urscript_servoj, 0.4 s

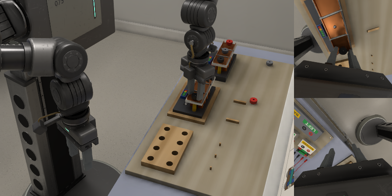R joints 120 47 -119 124 -74 13 86, 441 -325 191, 0 0 -100, -97 23 0, 55. L joints 111 20 -127 114 -55 7 -105, 472 172 112, 0 0 -100, 96 -27 0, 33. Torso joints 744. Base. Camera 1038 -835 949, -49 64 -60, 80 60 -1
servoj([2.0889, 0.8229, -2.0850, 2.1585, -1.2842, 0.2239, 1.5041]) # right
rq_move(127) # right
servoj([1.9459, 0.3408, -2.2214, 1.9978, -0.9605, 0.1203, -1.8393]) # left
rq_move(180) # left
set_torso([0.744])
set_base([0.000, 0.000, 0.0000])

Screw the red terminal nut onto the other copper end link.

servoj([1.9598, 0.3455, -2.2176, 2.0036, -0.9652, 0.1324, -1.8429]) # left
rq_move(166) # left
set_base([0.000, 0.000, -0.0002])
